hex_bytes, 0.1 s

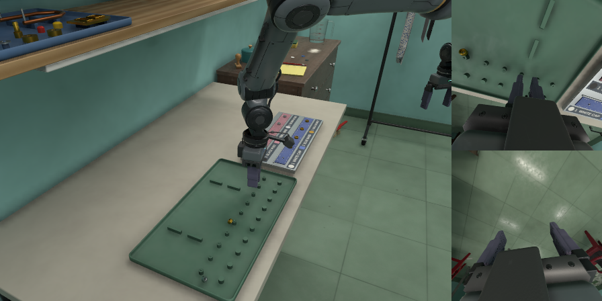R 840 551 1253, 0 100 0, 97 0 23, 94. L 77 574 778, 0 100 0, 30 0 95, 18. Base. Camera 627, 0 52 85, 100 1 0

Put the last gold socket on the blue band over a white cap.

8008008008008008000008536E07FF8018017D7CEF800800800
